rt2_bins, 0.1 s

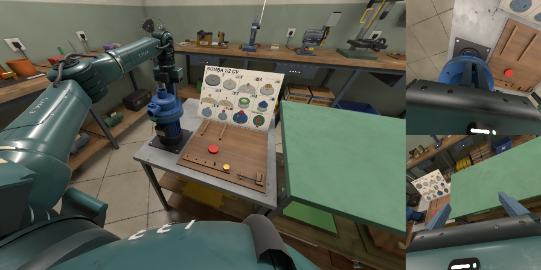R 214 -502 483, 86 4 -50, -4 -99 -14, 110. L 600 361 209, 1 -1 -100, 6 -100 1, 8. Base. Head 20 42. Camera 107 29 496, 69 26 -68, 35 -94 0

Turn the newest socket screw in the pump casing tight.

0 128 128 128 128 128 128 0 128 128 128 128 128 122 255 128 128 128 128 128
